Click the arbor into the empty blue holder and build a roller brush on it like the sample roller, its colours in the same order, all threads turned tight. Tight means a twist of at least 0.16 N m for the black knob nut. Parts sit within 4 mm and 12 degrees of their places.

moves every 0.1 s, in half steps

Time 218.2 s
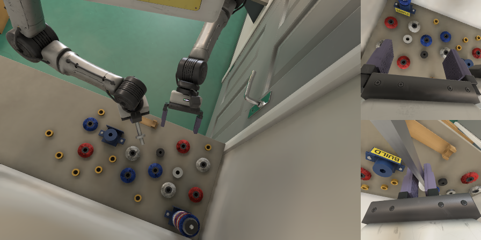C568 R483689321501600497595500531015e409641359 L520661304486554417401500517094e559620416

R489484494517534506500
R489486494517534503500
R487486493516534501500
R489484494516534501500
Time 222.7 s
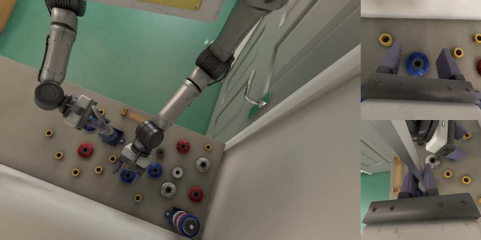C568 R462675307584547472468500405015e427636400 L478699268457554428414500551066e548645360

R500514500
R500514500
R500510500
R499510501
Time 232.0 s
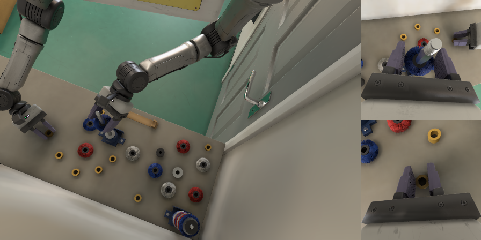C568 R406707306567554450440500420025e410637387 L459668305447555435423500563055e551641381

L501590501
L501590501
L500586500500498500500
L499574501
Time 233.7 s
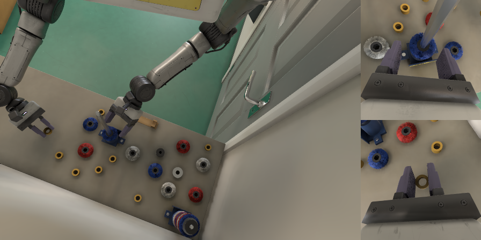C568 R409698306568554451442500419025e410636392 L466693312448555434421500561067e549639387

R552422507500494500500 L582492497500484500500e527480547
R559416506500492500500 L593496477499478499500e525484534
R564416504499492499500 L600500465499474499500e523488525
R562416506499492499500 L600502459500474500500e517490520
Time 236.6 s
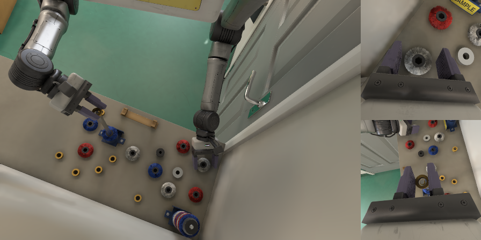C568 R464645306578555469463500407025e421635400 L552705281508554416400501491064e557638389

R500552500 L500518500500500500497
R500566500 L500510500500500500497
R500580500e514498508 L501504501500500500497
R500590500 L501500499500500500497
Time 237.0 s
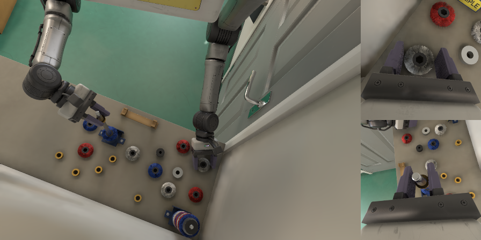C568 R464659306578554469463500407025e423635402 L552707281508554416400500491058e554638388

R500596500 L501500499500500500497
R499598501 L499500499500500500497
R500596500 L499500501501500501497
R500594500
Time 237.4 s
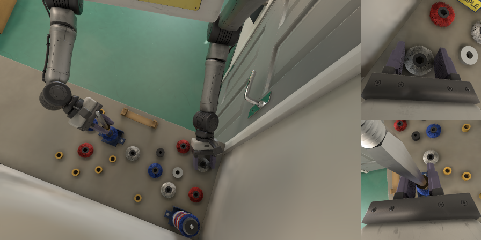C568 R464680306578554469463500407025e425636400 L552707281507555417400500491055e554638388

R500582500
R499566501500500500513
R499542499
R499520499
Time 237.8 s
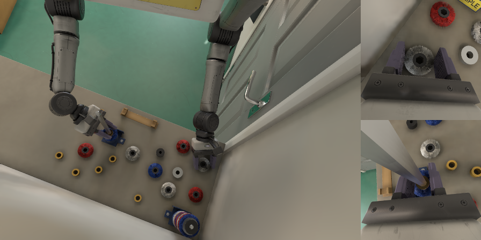C568 R464692306578554469463500407033e426637396 L552707281507555417400500491055e555638388

R500506500
hold
hold
R500500500
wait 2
R492498503 L500490500
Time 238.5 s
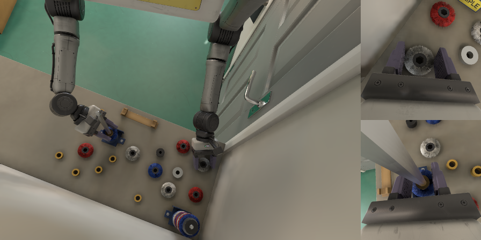C568 R464693306578554469463500407038e426638396 L552707281507555417400500491055e555638388

R479494507 L499480499
R460488511 L487460501499504499500
R446486508 L472444506499508499500
R439486487500496500500 L452430514500512500500
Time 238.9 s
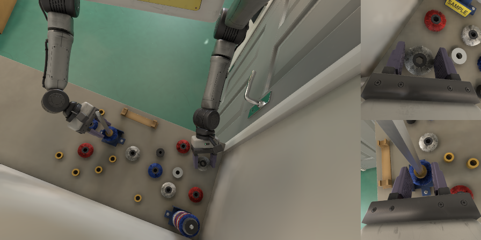C568 R457691308578554469463500407038e421636398 L549699281505554416400501494055e562636391

R445490462500494500500 L438424517500518500500
R456500431500492500500 L428422516500520500500e542486517
R473510414500490500500 L425424516499522501500e533490510
R496518408500488500500 L422426518499522501500
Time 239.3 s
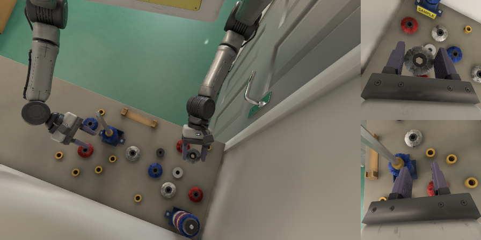C568 R448690298580554473468500405038e414639385 L537685285496555416400501505055e571634395

R516526411500490500500 L424428520500522500500
R535534422500490500500 L422428518500522500500
R541534434499490501500 L419430518500522500500
R535526453 L418432520500522500500
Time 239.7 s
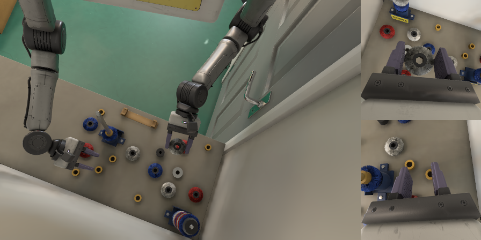C568 R453697279582554480476500403038e416643364 L518668290481555418403501523055e575633393

R521518473501496501500 L417434521500520500500
R511510492 L415434523499518501500
L412436523500516503500
L412440523501512501500
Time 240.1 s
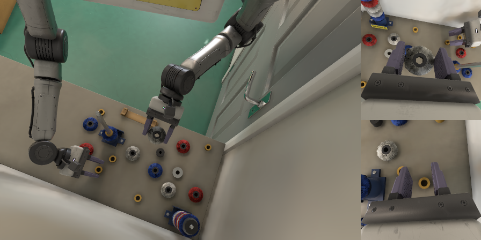C568 R456699275582554482478500402038e418644359 L500654295470554422407500536055e570636390

L412442523500506500500e418506509
L411444524
L411450524
L412462523
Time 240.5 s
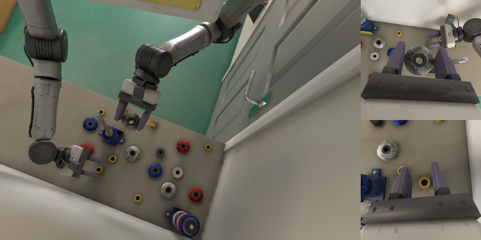C568 R456699275582554482478500402038e418644359 L481642300468554422408500538055e551636393

L417472521
L421488520e439492501
L429498520e463504480
R501500499 L448502513e483510472
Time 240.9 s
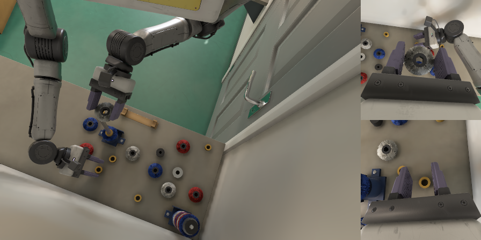C568 R456699275582554482478500402038e418644359 L464639304468554422408500538055e538635393

L467502507e492508477
L484502504e497504489
hold
hold
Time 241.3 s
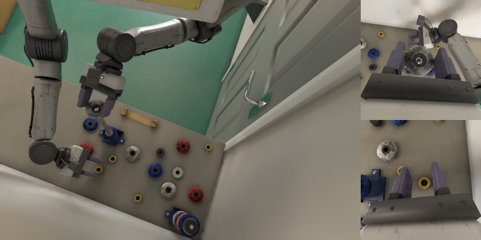C568 R456699275582554482478500402038e418644359 L460639306468554422408500538055e537636390

hold
R500506500 L500502500
R500512500 L499506499
R501520499 L499512499
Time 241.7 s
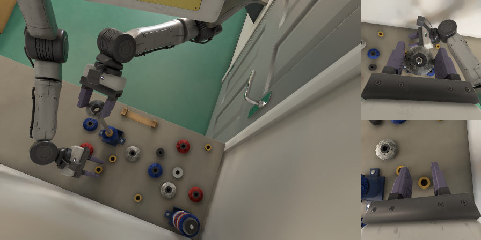C568 R456701275582554482478500402038e419644359 L460640305468554422408500538055e537636390

R501526499500500500497 L497518500
R501528499 L497528500
R500526500 L499536499
R500518500 L501550499
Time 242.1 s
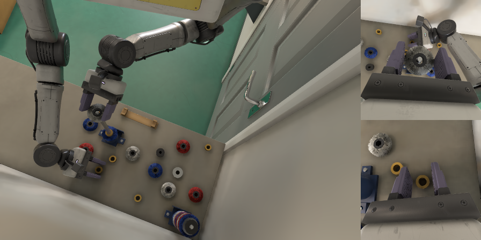C568 R456707275582554482478500402035e420644356 L460647305468554422408500538055e538637389

R500510500 L500562500
R500504500500500500497 L500576500
L501588501
R500500500500500500497 L500592503
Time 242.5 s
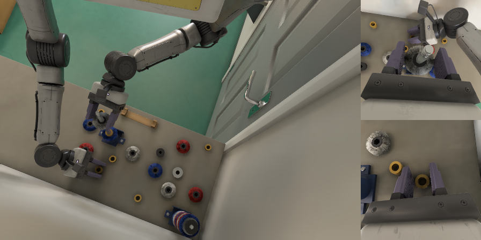C568 R457707275582554482478500402029e420644355 L460663305468554422408500538055e541638388

L499594501
R500500500500500500497 L499592501e503508480
L500590500e500510477
R499498499500500500497 L500580500e496508479
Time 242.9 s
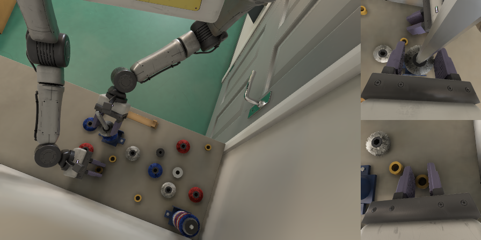C568 R457707275582554482478500402026e420644355 L460683305468554422408500538055e542639384

L499564501500500500511e494506483
R500500500 L500538500
L500518500
L500506500
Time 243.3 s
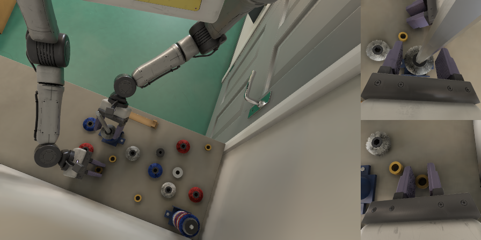C568 R457707275582554482478500402025e420644355 L460690305468554422408500538066e541640381

hold
hold
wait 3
R500492500 L504498510
R500480500 L508494523
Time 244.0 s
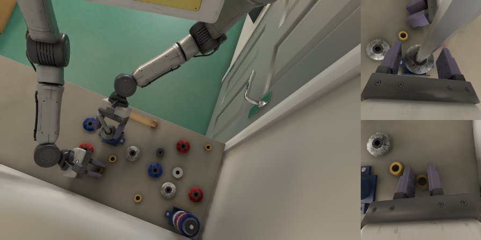C568 R457706274582554482478500402025e420644356 L460690306468554422408500538066e541640382

R500460506 L520488540500498500500
R501440510 L533484549500496500500
R503422517 L554486542500490500500
R506410523e490496550 L569490521500482500500
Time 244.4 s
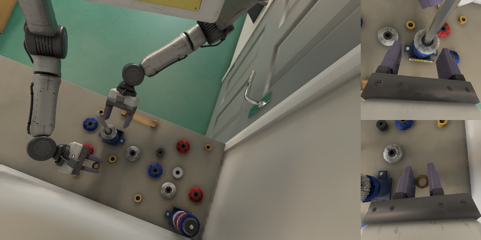C568 R457692277582555482478500402025e417644362 L469687315472554421406500533066e547637390

R507402524 L583498490500476500500
R507400524 L588506466500472500500e530498504
R506400525 L589514448500470500500
R506402528 L583516439500470500500
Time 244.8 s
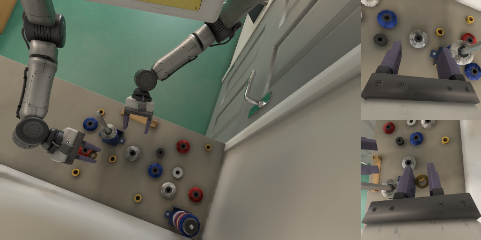C568 R458672283582555482478500402025e415642372 L487689307488554417401500514066e553636393

R507402533 L579518435500470500500
R508402534 L576518432500472500500
R507404535 L571518426500476500500
R508406537 L565518421500480500500
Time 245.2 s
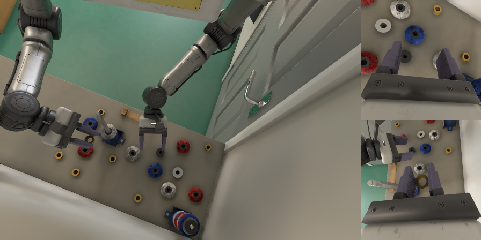C568 R460654289582555481478500403025e411640378 L501692294502554416400499497066e554639387

R510418544 L559518418e513520445
R511432548 L554518415501496499500e520520438
R514458557 L548518412e518518431
R514482557 L537516409e511516429
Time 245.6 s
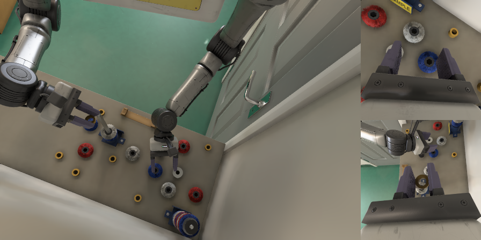C568 R462639301582555481478500403025e410638385 L513696274507555417400500491066e557643375

R510498547 L530516411e506514426
R507502530 L525514415e503512429
R501502513 L517510435e503506446
L510506459e501504465
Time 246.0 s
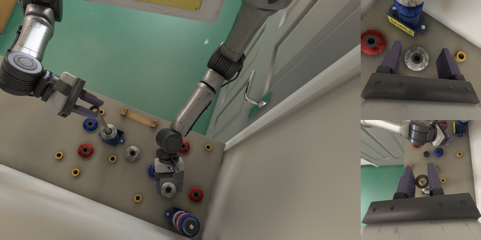C568 R464639306582554481478500402025e411636392 L518699258507555417400500491066e557645361

R499500501 L506504483500500500500e501500484
Le501500496
hold
hold
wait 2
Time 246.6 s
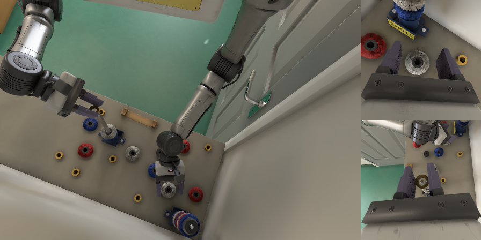C568 R463639306582554482478500402025e411636392 L518699256507555417400500491066e558645358

R503502500 L500504500
R503506500 L500512500
R504512501 L500520500
R504516501 L500526500500500500497
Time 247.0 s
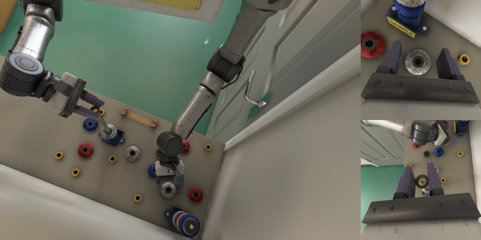C568 R464641306582554482478500402025e411636393 L518702256507555417400500491066e557645358

R504524501 L499528501
R500532500 L497524500
R499546501e514498514 L497518500
R500556500e514498514 L500510500
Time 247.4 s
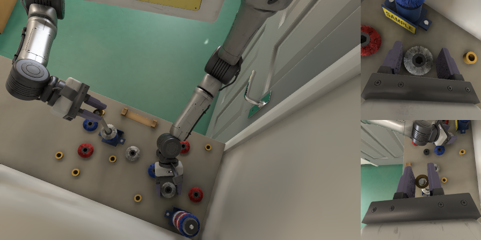C568 R464647307582554482478500402025e413636395 L518707256507555417400500491063e555645356

R501570499e513500513 L503504500500500500497
R500582500499500501500
R500588500 L500500500500500500497
R500590500
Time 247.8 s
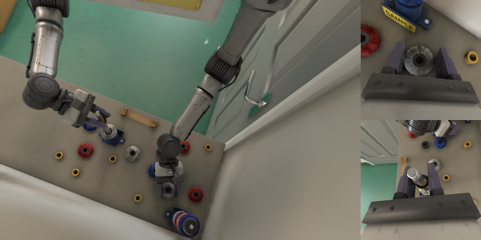C568 R464664307582554481478500402025e415636396 L518707256507555417400500491057e555645356

R500590500 L500500500500500500497
R500588500 L500500500
R500576500 L500500500500500500497
R500558500500500500512
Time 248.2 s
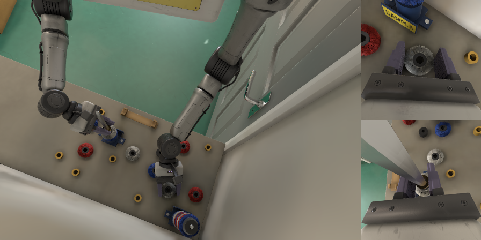C568 R465682307582554481478500402025e418637394 L518707256507555417400500491055e555645356

R497536500
R497518500
hold
hold
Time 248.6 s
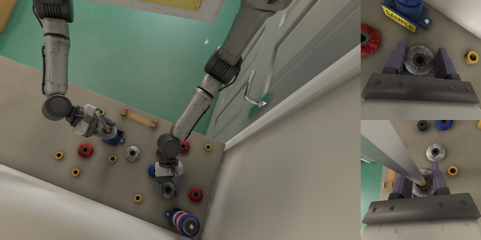C568 R464687307582554481478500402037e418638393 L518707256507555417400500491055e555645356

hold
R500500500
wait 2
R493498501 L500492500
R482496504 L499480501
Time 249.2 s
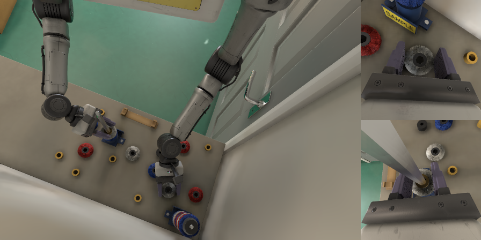C568 R463687307582554481478500402037e418638393 L518706256507555417400500491055e555645356

R465492510 L493460507
R453490518 L483442514
R453500533 L469426525e501498533
R462516544 L458420534e494496537
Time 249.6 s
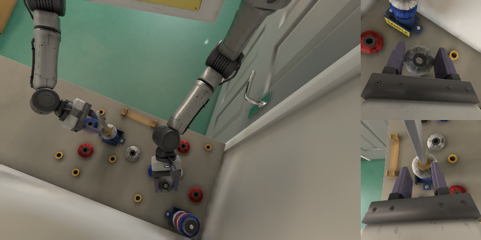C568 R454686312582554481478500402037e413635397 L514693260507555417400500491055e556645362

R476534561 L455416540e486496540
R486546571 L452416542e479494541
R490548572 L451418544499504499500e480494537
R494544565 L448418541497510500500e486494531
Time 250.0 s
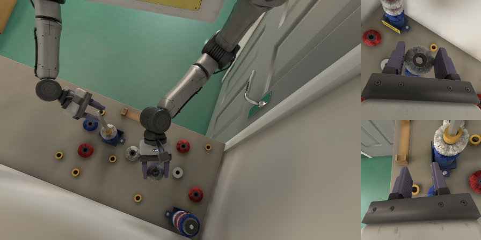C568 R452694324582554481478500402037e413631405 L505678269506555417400500492055e553644370

R496532547 L445420541499518501500e497494525
R497520528 L445422544500524500500e506496520
R499510513 L443424545500528500500
L439426547500528500500
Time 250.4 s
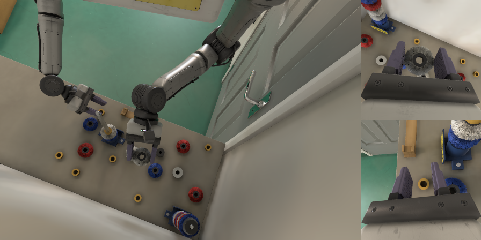C568 R451699332582554481478499402037e414629408 L491659279491554417401500511055e553643375

L438428548500528500500
L435432551500530500500
L436434552500530500500
L435440554499528501500
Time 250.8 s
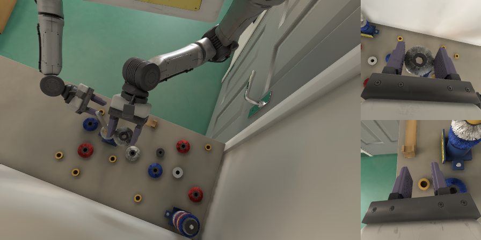C568 R451699332582554481478500402037e414629408 L478644290474555421405500532055e552642376

L432452554499528501500
L434468552500530500500
L439486550500528500500
L446498545500526500500
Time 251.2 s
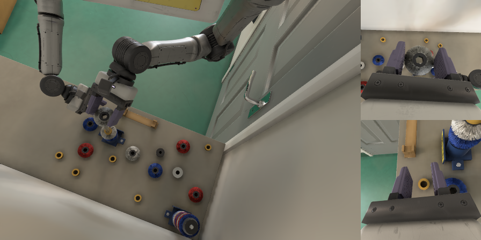C568 R451699331582554481478500402037e414629408 L465639302458554427413500550055e549642376

L458504534500520500500
L473504521500512500500
L487502510501506501500
hold
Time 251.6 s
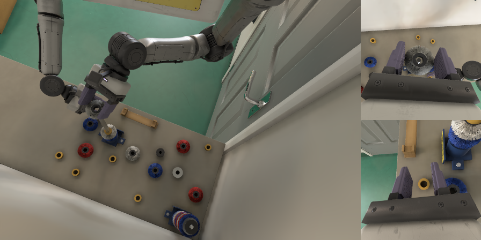C568 R451699332582554481478500402037e414629408 L460639306452555431418500557055e548642376

hold
R500504500 L500502500
R499512501 L499504499
R499520501 L497510500
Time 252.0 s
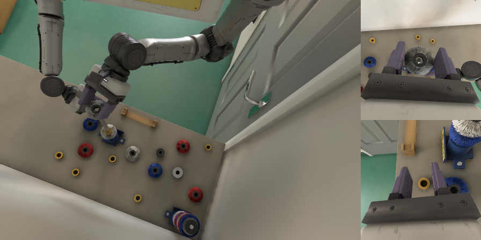C568 R451701332582554481478500402037e414629408 L459640306452555431418500557055e548642376

R500526500500502500497 L497516500
R499528499 L499524499
R500524500500500500500 L499532499
R500516500 L500544500
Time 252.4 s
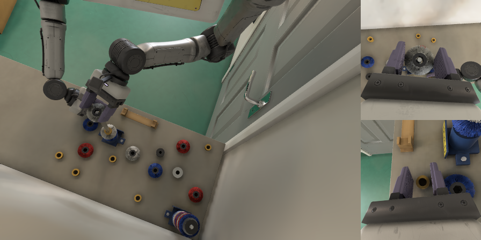C568 R451706332582554481478500403034e415631406 L459646306452555431418500557055e549642376

R500510500500500500497 L501554501e521500496
L501566501
R499502499500500500497 L500578500
L499586501500500500500
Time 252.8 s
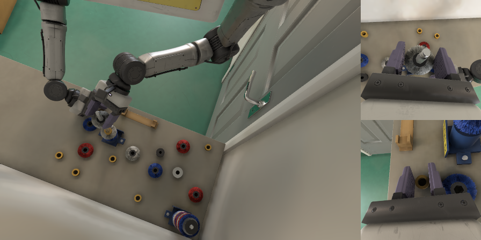C568 R451707332582554481478500403028e415632405 L459660306452555431418500557055e553642375

R499500501501500501497 L500588500
R500500500 L500586500
R500500500500500500497 L501582501
L500570503
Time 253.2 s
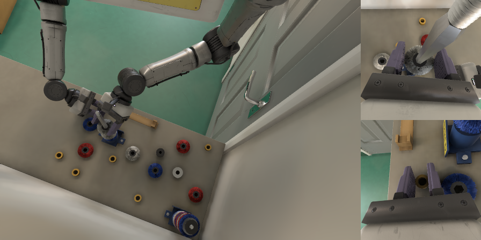C568 R451707332582554481478500403025e415632405 L459678306452554431418500557055e553642375

L499556501500500500512
L500534500
L500516500
hold
